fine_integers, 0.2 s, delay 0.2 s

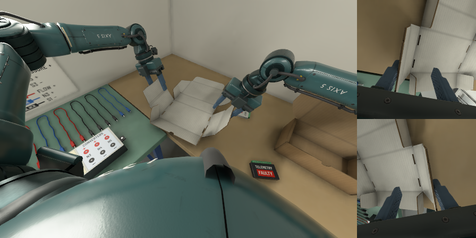R 449 -76 121, 8 33 -94, -25 -90 -34, 60. L 527 218 119, -9 -33 -94, -25 -91 34, 60. Base. Head 14 52. Camera 103 18 463, 60 15 -78, 24 -97 0
44856,-7554,12128,-27660,3742,-561,5959,52740,21784,11929,27737,-3725,-615,5969,0,0,0,2423,8999

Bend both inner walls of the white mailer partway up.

44723,-8565,13941,-28171,3425,-499,5954,52848,22904,13780,28139,-4193,-410,5963,-14,13,-2,2427,8999
